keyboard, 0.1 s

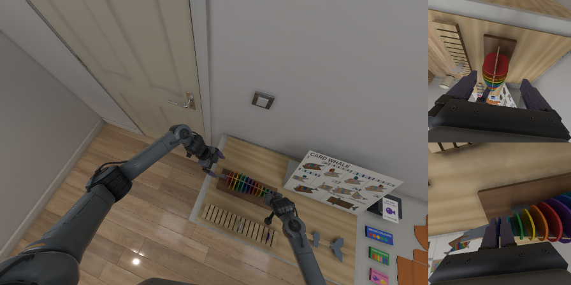R 295 922 74, 10 97 24, -93 0 37, 11. L 19 821 221, 49 85 -21, 38 1 92, 94. Base. Camera 1040, 0 92 39, 100 0 0

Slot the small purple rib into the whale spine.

R> r4 z7
